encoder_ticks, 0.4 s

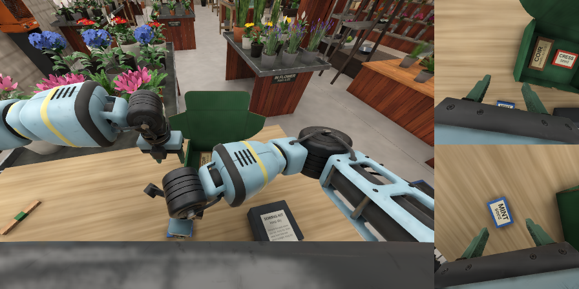R joints 97 2 -94 115 -111 85 -151, 281 94 82, 2 16 -99, 100 -10 0, 80. L joints 114 40 -95 116 -96 85 -104, 445 155 145, 8 0 -100, 0 -100 0, 67. Torso joints 440. Base. Head 0 50. Camera 172 0 548, 64 0 -77, 0 -100 0
3150,2069,977,3359,784,3012,334,80,3342,2508,965,3372,959,3011,867,67,440,0,0,2048,2049,2616

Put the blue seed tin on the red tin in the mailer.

3148,2019,965,3317,780,2994,278,80,3348,2714,965,3461,997,3030,740,60,440,0,0,2048,2049,2616
